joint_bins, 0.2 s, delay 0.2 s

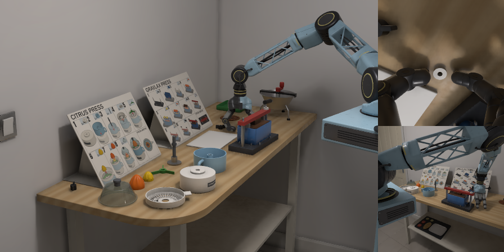R joints 38 69 53 86 118 -58 -12, 810 -82 12, -1 0 -100, -72 -70 1, 33, tips 0 -29 158, 30 124 157, 0 27 160, -30 125 157. Torso joints 584. Base. Camera -858 1964 813, 67 -68 -28, -71 -70 0

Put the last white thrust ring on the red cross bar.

128 128 128 128 128 128 128 54 128 128 128 128 128 128 128 128 128 128 128 128 128 128 128 128
